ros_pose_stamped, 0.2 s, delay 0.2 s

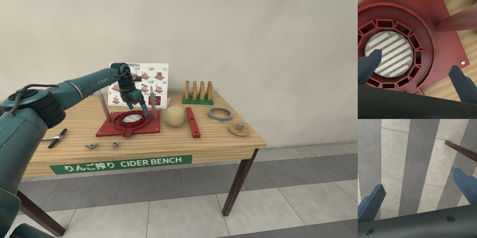R 364 -323 249, 0 -1 -100, 71 71 -1, 110. L 629 388 93, 21 -9 -97, -34 -94 1, 110. Base. Head 16 32. Camera 115 25 411, 81 23 -53, 27 -96 0
right_pose: {position: {x: 0.3645, y: -0.3232, z: 0.2487}, orientation: {x: 0.383, y: 0.924, z: -0.005, w: 0.002}}
right_gripper: {position: 0.1100}
left_pose: {position: {x: 0.6289, y: 0.3883, z: 0.0933}, orientation: {x: 0.979, y: -0.171, z: 0.111, w: 0.026}}
left_gripper: {position: 0.1100}
base: {forward: 0.0000, left: 0.0000, turn_left: 0.000}
head: {pan: 0.276, tilt: 0.561}

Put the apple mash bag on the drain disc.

right_pose: {position: {x: 0.3647, y: -0.3232, z: 0.2486}, orientation: {x: 0.383, y: 0.924, z: -0.005, w: 0.002}}
left_pose: {position: {x: 0.6119, y: 0.2942, z: 0.1153}, orientation: {x: 0.974, y: -0.146, z: 0.171, w: 0.032}}
